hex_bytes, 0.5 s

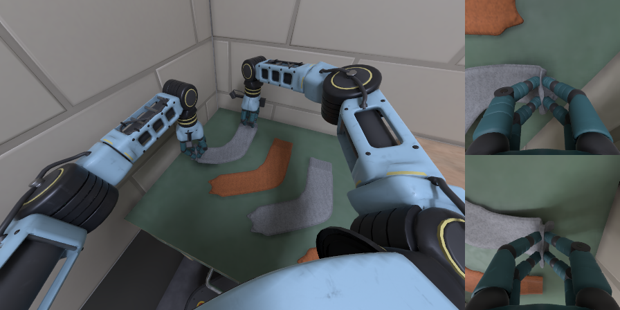R 74 431 561, 0 100 0, 39 0 92, 0, tips 19 -7 131, 19 8 131, -19 8 132, -19 -8 132. L -135 432 392, 0 100 0, -98 0 -18, 0, tips 18 6 132, 19 -10 132, -19 -8 132, -19 7 132. Base. Head -24 49. Camera 627, 0 76 66, 100 0 0

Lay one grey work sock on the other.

802804671800800800FFF8008008008008008008008008008008008008007FF670800800800FFF800800800800800800800800800800800800800800800800800
